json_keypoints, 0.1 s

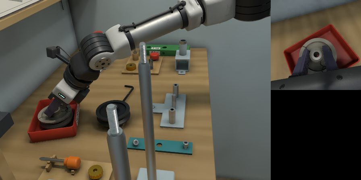R 981 327 52, 63 29 -72, 41 -91 0, 31. Base. Camera 458 613 421, 54 -66 -52, -80 -59 -8
{"arm": {"points": [905.4, 292.6, 138.9, 970.7, 350.0, 52.4, 991.5, 303.5, 52.2]}, "base": [0.0, 0.0, 0.000]}

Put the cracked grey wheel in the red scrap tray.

{"arm": {"points": [905.6, 293.0, 136.4, 966.3, 359.7, 49.5, 995.7, 294.1, 49.4]}, "base": [0.2, 0.0, 0.000]}
